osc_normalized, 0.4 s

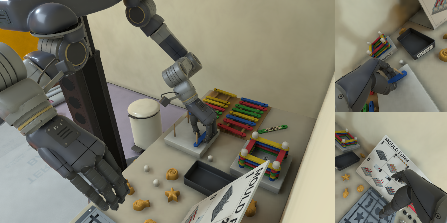R 371 -473 1053, 0 0 -100, 100 0 0, 96, tips 15 -12 123, 21 106 124, 4 106 125, -13 107 122, -28 104 102. L 429 -49 823, 0 0 -100, -98 18 0, 15, tips 15 -32 125, 24 -61 126, 6 -61 126, -10 -40 65, -22 -39 59. Base. Camera 629 -660 1397, -38 72 -58, 90 43 -7

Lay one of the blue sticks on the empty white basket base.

[0.000, 0.000, 0.000, 0.000, 0.000, 0.000, -1.00, 0.000, 0.000, 0.000, 0.000, 0.000, 0.000, 0.000, 0.000, 0.000, 0.000, 0.000, 0.000, 0.000, 0.000, 0.000, 0.000, 0.000, 0.000, 0.000, 0.000, 0.000, 0.50, -0.001, 0.028, 0.000, 0.000, -0.020, 0.001, 0.000, -0.020, 0.001, 0.000, 0.000, 0.000, 0.000, 0.000, 0.000, 0.000, 0.000, 0.000]
